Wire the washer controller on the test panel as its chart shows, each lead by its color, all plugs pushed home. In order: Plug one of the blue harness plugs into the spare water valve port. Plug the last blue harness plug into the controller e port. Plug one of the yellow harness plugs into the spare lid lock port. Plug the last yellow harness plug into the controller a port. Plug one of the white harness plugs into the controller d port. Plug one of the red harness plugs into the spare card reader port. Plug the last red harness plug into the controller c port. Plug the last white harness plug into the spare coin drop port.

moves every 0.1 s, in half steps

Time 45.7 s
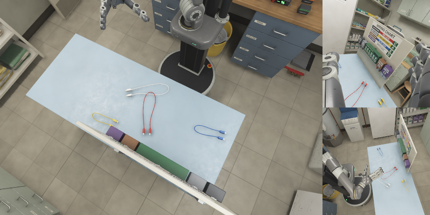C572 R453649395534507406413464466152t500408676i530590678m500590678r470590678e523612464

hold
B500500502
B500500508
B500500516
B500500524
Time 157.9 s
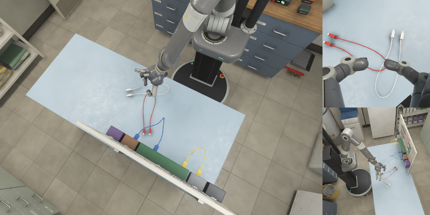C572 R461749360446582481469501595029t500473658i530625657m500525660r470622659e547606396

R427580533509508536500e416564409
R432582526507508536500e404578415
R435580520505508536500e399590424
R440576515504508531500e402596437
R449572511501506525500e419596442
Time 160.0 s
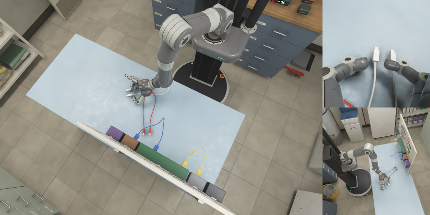C572 R434783366419559492480485597029t500473658i530625657m500525660r470622659e505645371

hold
hold
hold
R506488501499502496500
R512474502500504492500
R522456502503506486500
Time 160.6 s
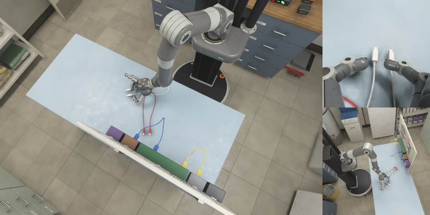C572 R435781366421561493481486597029t500473658i530625657m500525660r470622659e506641373

R532444504504506478500
R542436506506506471500
R545436509506504469500
R542446506505500472500
R534458504505500476500
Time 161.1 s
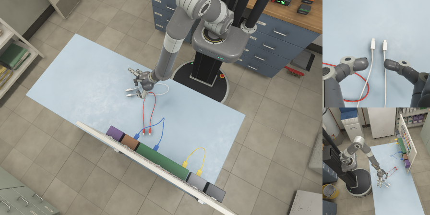C572 R446765368437578499481486597029t500473658i530625657m500525660r470622659e523620385

R528466505504502478500
R522474504503500482500
R516480501500500488500
R506490499
hold
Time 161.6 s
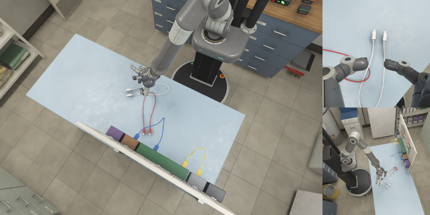C572 R452759368448585500480487597029t500473658i530625657m500525660r470622659e534614386

R500502500
hold
hold
hold
hold
R502502500498504500500
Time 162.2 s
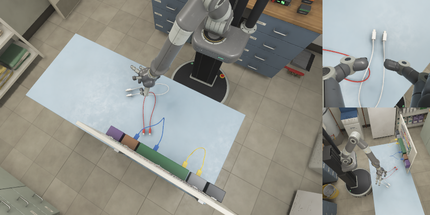C572 R452759368448585500480487597029t500473658i530625657m500525660r470622659e534614385

R502502500496508499500
R502502500492510498500
R504502499491514496500
R506504499489520496500
R507506497486524497500
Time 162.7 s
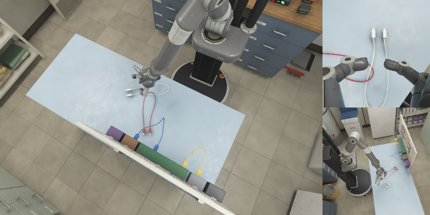C572 R453760368450586500492495600029t500473658i530625657m500525660r470622659e534614385

R506506499484526497500
R507506497481530494500
R509506496479534494500
R509506496479538494500
R509506494477540494500
